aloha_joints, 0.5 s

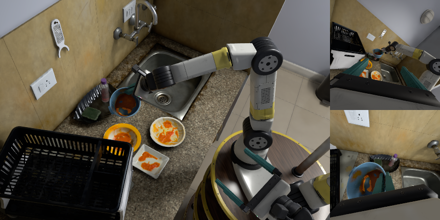R joints 27 7 13 105 128 -43 40, 591 -447 1166, 39 -52 -76, -49 -81 31, 6. L joints 6 -21 -13 121 64 83 104, 394 75 1367, 33 -91 -24, -82 -40 41, 110. Camera 751 333 2072, -25 -56 -79, -95 28 10
[0.101, -0.373, -0.227, 2.113, 1.114, 1.441, 1.810, 1.00, 0.464, 0.121, 0.219, 1.830, 2.226, -0.746, 0.705, 0.06]

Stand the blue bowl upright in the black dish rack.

[0.100, -0.373, -0.228, 2.113, 1.114, 1.442, 1.810, 1.00, 0.415, 0.183, 0.305, 1.630, 2.474, -0.745, 0.673, 0.00]
